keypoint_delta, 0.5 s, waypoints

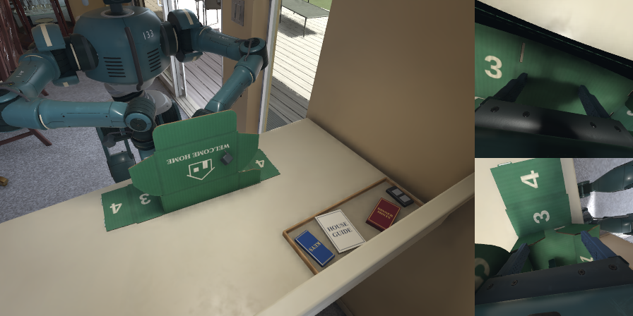R -223 555 561, -8 99 13, -42 -15 89, 102. L -72 632 616, 0 100 0, -86 0 -51, 100. Base. Camera 646, 2 66 75, 100 -3 0

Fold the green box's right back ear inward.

R505514491490491520522513453 L500519499496500499504500504 B500500500
